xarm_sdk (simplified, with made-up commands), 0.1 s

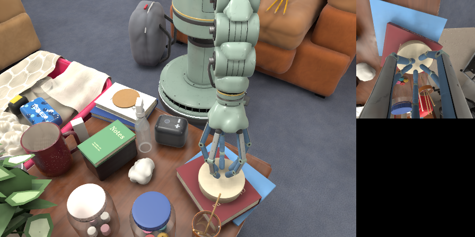R 705 -141 106, 30 -6 -95, 93 -19 30, 24, tips 0 -12 191, 22 -7 191, 11 15 191, -14 19 191, -15 -5 192. Camera 1075 -323 734, -66 12 -74, 18 98 0
arm.set_servo_cartesian([705.3, -140.8, 106.3, 162.5, -0.1, 78.5])
arm.set_gripper_position(110)
arm.move_thumb(0.0, -12.2, 191.4)
arm.move_index(22.5, -7.3, 191.1)
arm.move_middle(10.7, 14.8, 191.2)
arm.move_ring(-13.9, 19.2, 191.0)
arm.move_little(-15.0, -4.9, 191.5)

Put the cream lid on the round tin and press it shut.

arm.set_servo_cartesian([704.3, -140.7, 103.1, 161.8, -0.1, 78.4])
arm.set_gripper_position(73)
arm.move_thumb(0.0, -7.2, 191.4)
arm.move_index(18.5, -6.3, 191.1)
arm.move_middle(7.7, 10.8, 191.2)
arm.move_ring(-11.9, 16.2, 191.0)
arm.move_little(-10.0, -2.9, 191.5)
